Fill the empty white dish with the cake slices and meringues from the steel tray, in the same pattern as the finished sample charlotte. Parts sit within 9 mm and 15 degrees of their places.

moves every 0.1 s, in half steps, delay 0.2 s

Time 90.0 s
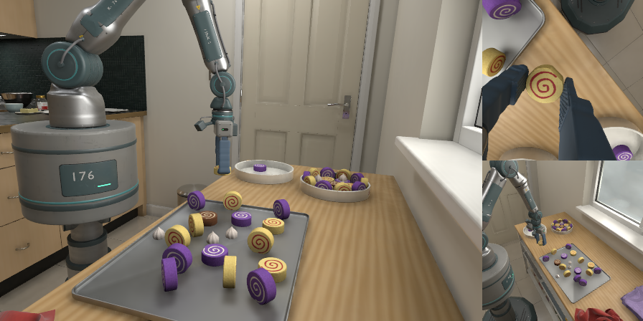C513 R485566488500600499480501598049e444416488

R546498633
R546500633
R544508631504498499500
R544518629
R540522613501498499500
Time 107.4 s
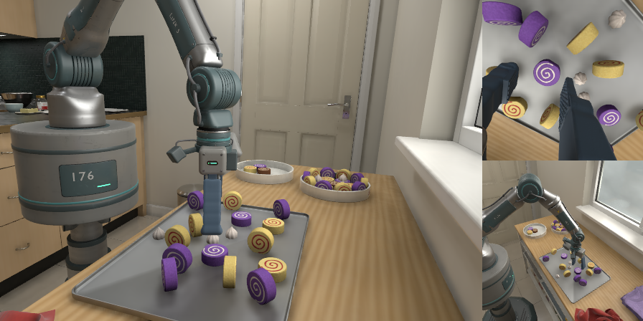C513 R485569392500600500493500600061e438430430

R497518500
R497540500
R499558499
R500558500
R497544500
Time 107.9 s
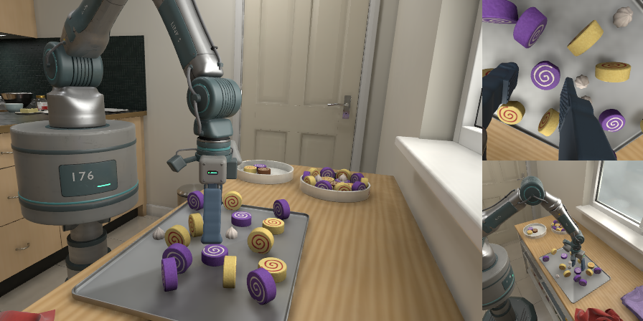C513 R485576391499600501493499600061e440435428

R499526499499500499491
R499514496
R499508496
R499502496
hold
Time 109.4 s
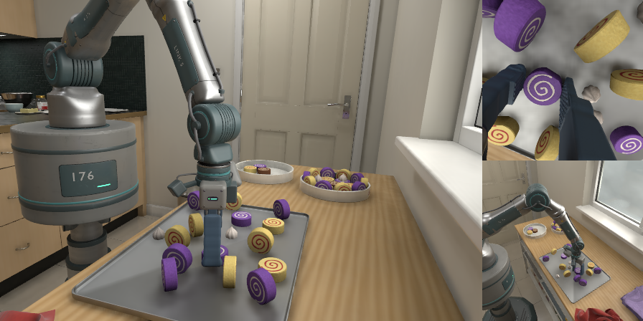C513 R485584390499600500493500600052e443441425

hold
hold
hold
R497490500
R497478500
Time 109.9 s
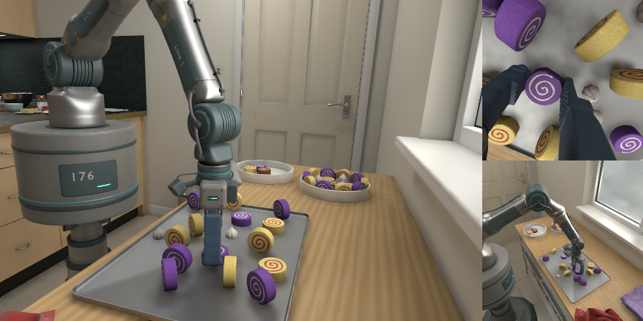C513 R485584390499600500493500600049e443441425

R497458500
R499442501
R499430501
R499428501
R497448508500498500500
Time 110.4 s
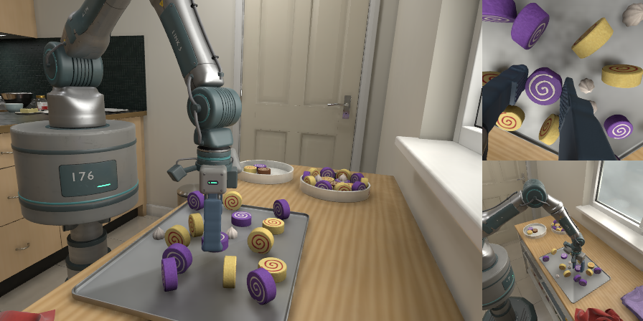C513 R485573390500600500493500600049e439433428

R500472520500496500500
R504492541501492501500
R509494562500486500500
R510498592500480500500
R516496615500476500500
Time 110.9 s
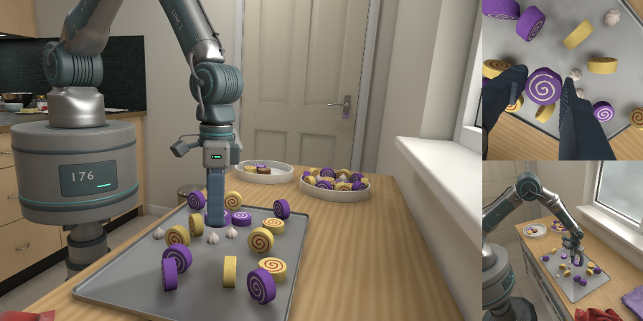C513 R486567398499600500487500599049e438427434

R517498627500474500500
R517498627501472499500
R516498626503472500500
R516498626503472500500
R517498627501472499500
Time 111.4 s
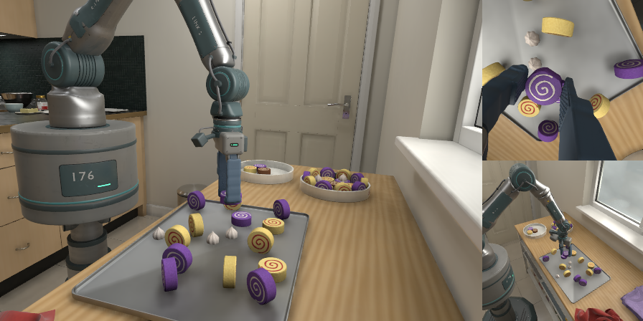C513 R490566429499600500465500594049e443422451

R517496627501472499500
R517496627501474501500
R516498626501474501500
R517498627503472500500
R517498627501472499500
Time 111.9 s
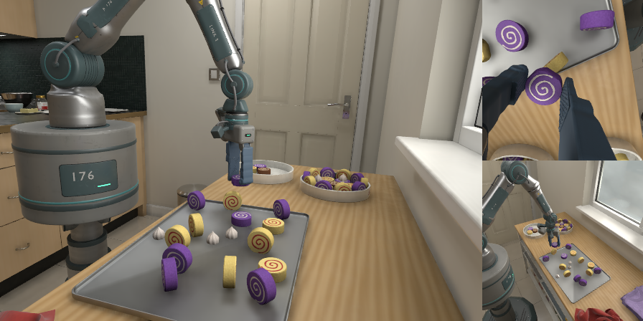C513 R495566462499600499443500582049e447420470

R517498627501472499500
R517498627503472500500
R517496627503474500500
R517498627503474500500
R517508627501472499500
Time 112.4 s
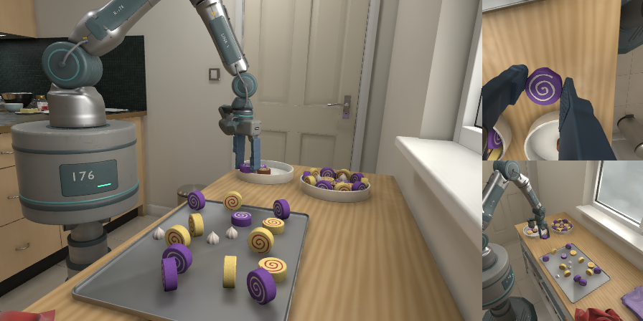C513 R499566494499600499424500565049e449421490

R517520624501472499500
R514526610503476500500
R511522590503482500500
R509516562503488500500
R504510541501492499500
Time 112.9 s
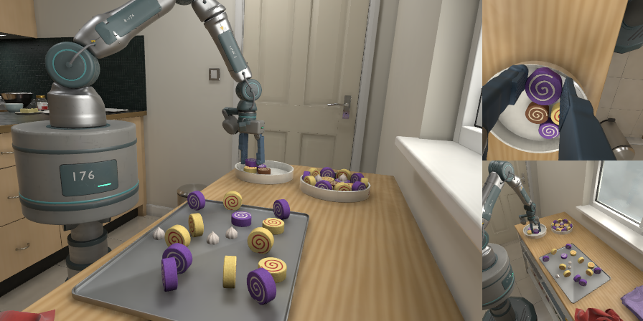C513 R503571524499600499412500547049e451428507

R501504518501496499500
hold
hold
R499496501
hold
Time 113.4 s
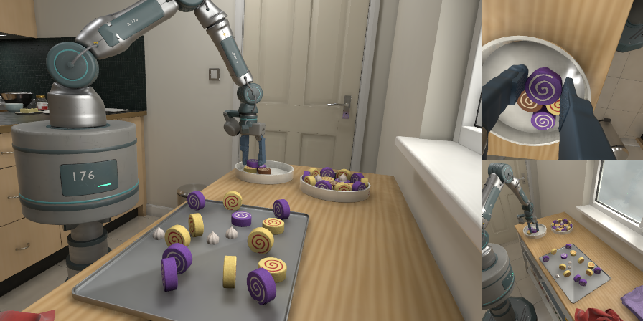C513 R504573529499600499410500544049e452431510

hold
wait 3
R497510500
R497522500
R499532501
R499534501
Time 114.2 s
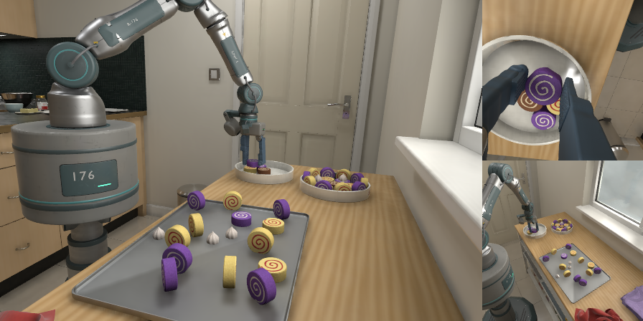C513 R504575529499600499410500544049e453432510

R497528503
R497520503
R499512504
R500506506
R500502506
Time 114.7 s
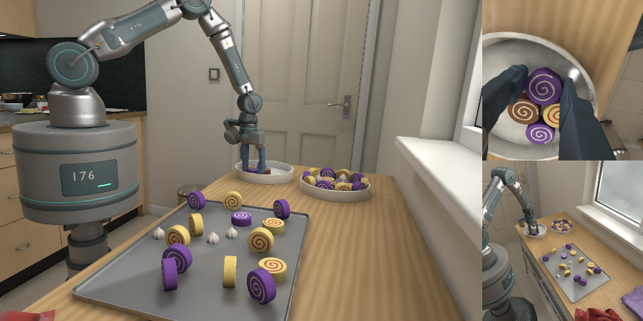C513 R504582529499600499410499544049e456437512

R497500503500500500507
hold
hold
hold
hold
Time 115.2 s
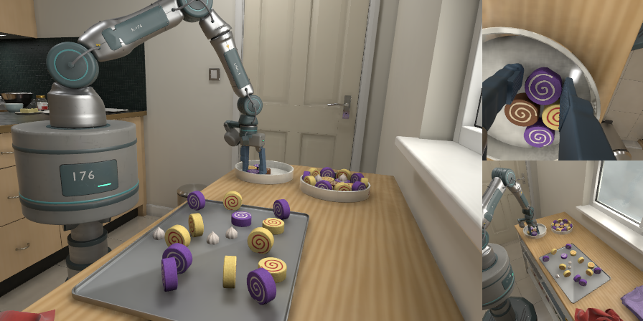C513 R504583530499600499410499544056e456438512

hold
R496496501
R496488501
R496464501
R497440500
R497430494500498500500
R496436482500496500500
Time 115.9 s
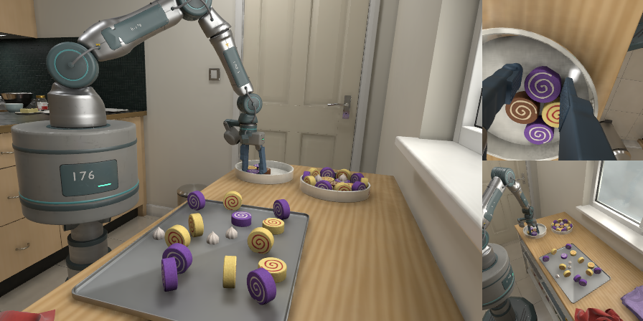C513 R504579530499600500410500544056e454433511

R500452460500492500500
R501470436500488500500
R504486405499482501500
R505492384499478501505
R505496373500476500500
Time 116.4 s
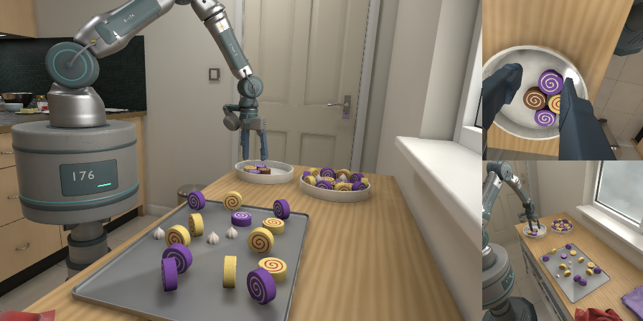C513 R504567520500600500407500538056e450425502

R504498371500474500500
R504498371497474500500
R504498371497474500500
R504498371499476499500
R504498371499476499500
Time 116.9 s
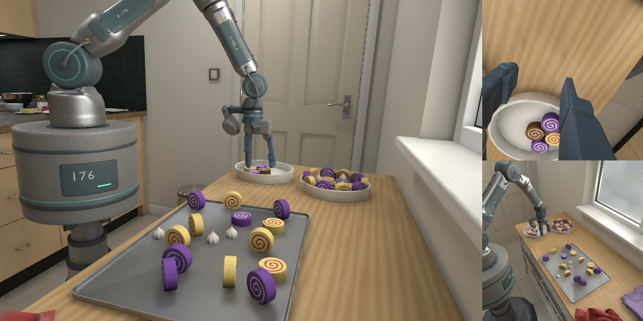C513 R507567488499600500401499516061e452424483

R505496373497474500500
R505496373497474500500
R505498373497476500500
R504498371497476500500
R504500371497474500500
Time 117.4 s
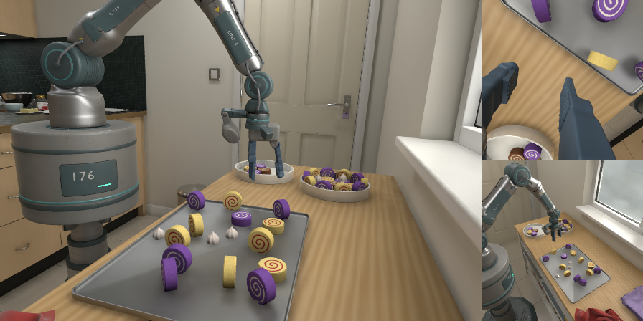C513 R509567454499600500400499493061e452427464

R504504374499476499500
R504506391499478499500
R501504411497482500500
R503502438497488500500
R500500460499492499500
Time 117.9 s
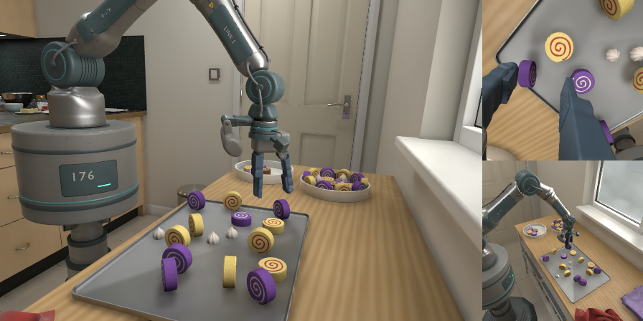C513 R511568423499600501404499472061e451433448

R500498480
hold
hold
hold
R499520501
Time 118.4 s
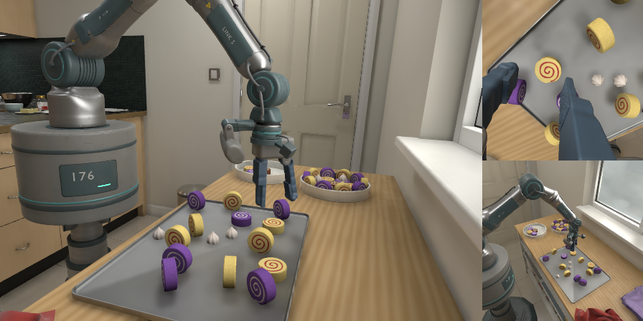C513 R511568416500600500406500467061e451435445

R499542501
R496560501
R497558500500500500500
R499546501
R501528501500500500491
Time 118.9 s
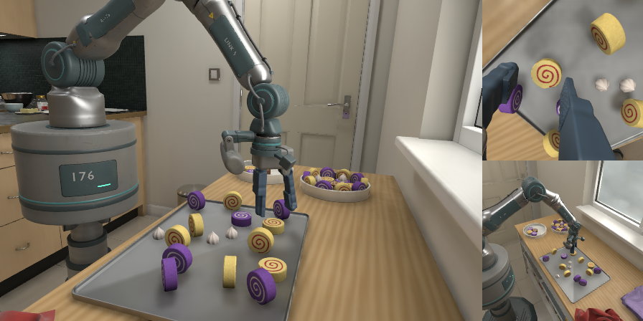C513 R511578416499600500406499467061e455442443

R503512503
R503506503
hold
R499500501
hold
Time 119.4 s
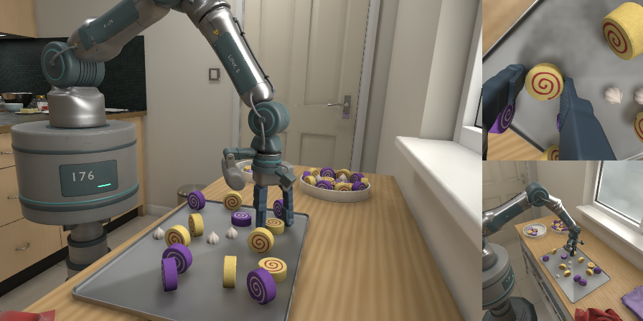C513 R512584416499600500406499467052e457446443

hold
hold
R497496500500500500497
hold
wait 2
R499498501
